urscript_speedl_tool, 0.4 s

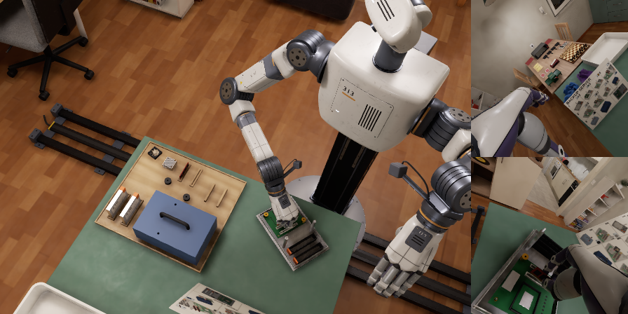R 213 1429 606, 2 100 -6, 52 -6 -85, 0, tips 15 40 123, 24 54 125, 1 52 124, -10 43 56, -22 42 51. L 336 884 285, 0 100 0, 62 0 79, 96, tips 15 12 123, 21 -106 124, 4 -106 125, -13 -107 122, -28 -104 102. Base. Camera 1487, 2 86 51, 100 -3 0

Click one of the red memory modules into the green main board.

speedl(in_tool([0.002, -0.005, 0.028, -0.09, -0.02, -0.20]), a=5) # right
rq_move(255) # right
set_thumb([-0.007, -0.016, 0.015]) # right
set_index([0.003, 0.007, 0.006]) # right
set_middle([-0.001, 0.004, 0.004]) # right
set_ring([0.000, 0.000, 0.000]) # right
set_little([0.000, 0.000, 0.000]) # right
speedl(in_tool([0.000, 0.000, 0.000, 0.00, 0.00, 0.00]), a=5) # left
rq_move(0) # left
set_thumb([0.000, 0.000, 0.000]) # left
set_index([0.000, 0.000, 0.000]) # left
set_middle([0.000, 0.000, 0.000]) # left
set_ring([0.000, 0.000, 0.000]) # left
set_little([0.000, 0.000, 0.000]) # left
set_base([0.000, 0.000, 0.000])
